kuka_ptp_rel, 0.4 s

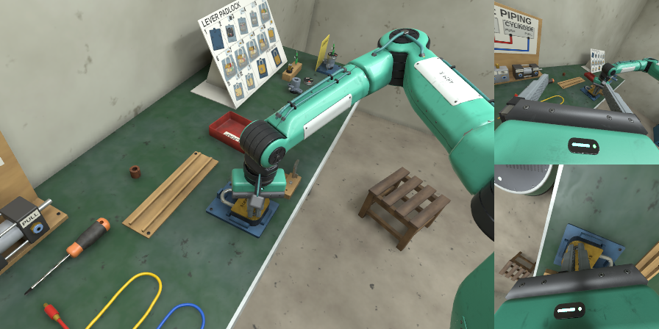R joints 95 73 -111 122 82 -75 123, 453 -371 50, 0 0 -100, 96 28 0, 7. L joints 26 16 -7 133 -109 69 -6, 506 69 316, 42 -90 -7, -89 -43 15, 110. Torso joints 590. Base. Camera 410 115 675, 10 -71 -70, -98 -21 7

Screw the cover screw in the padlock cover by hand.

R: PTP_REL {A1 -1.67, A2 -0.08, A3 1.40, A4 -0.20, A5 -0.37, A6 -0.27, A7 28.90}
R: GRIP(22.3)
L: PTP_REL {A1 -0.51, A2 0.01, A3 0.02, A4 -0.03, A5 0.06, A6 -0.23, A7 -0.50}
SET_torso({t1 3.1})
